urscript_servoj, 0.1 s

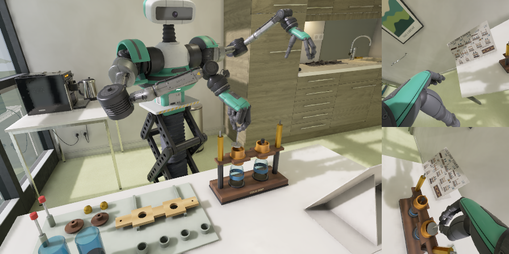R joints 68 38 -65 112 48 -79 46, 497 -45 1013, -1 0 -100, 94 35 -1, 5, tips 15 35 124, 24 55 126, 6 54 125, -10 43 56, -22 41 51. L joints 88 98 -56 103 93 -81 6, 410 489 1205, 0 0 -100, -100 1 0, 96, tips 15 12 123, 21 -106 124, 4 -106 125, -13 -107 122, -28 -104 102. Torso joints 308. Base. Camera 952 -597 1309, -74 55 -38, 62 79 -5
servoj([1.1826, 0.6570, -1.1328, 1.9475, 0.8312, -1.3846, 0.8043]) # right
rq_move(243) # right
set_thumb([0.015, 0.035, 0.124]) # right
set_index([0.024, 0.055, 0.126]) # right
set_middle([0.006, 0.054, 0.125]) # right
set_ring([-0.010, 0.043, 0.056]) # right
set_little([-0.022, 0.041, 0.051]) # right
servoj([1.5347, 1.7040, -0.9788, 1.7983, 1.6313, -1.4095, 0.1105]) # left
rq_move(0) # left
set_thumb([0.015, 0.012, 0.123]) # left
set_index([0.021, -0.106, 0.124]) # left
set_middle([0.004, -0.106, 0.125]) # left
set_ring([-0.013, -0.107, 0.122]) # left
set_little([-0.028, -0.104, 0.102]) # left
set_torso([0.308])
set_base([0.000, 0.000, 0.0000])

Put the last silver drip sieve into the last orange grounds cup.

servoj([1.1599, 0.6755, -1.1321, 1.9658, 0.7997, -1.3505, 0.8241]) # right
rq_move(255) # right
set_thumb([0.017, 0.046, 0.121]) # right
set_index([0.021, 0.045, 0.122]) # right
set_middle([0.006, 0.052, 0.124]) # right
set_ring([-0.011, 0.043, 0.056]) # right
set_little([-0.021, 0.041, 0.051]) # right
set_base([0.000, 0.000, -0.0003])
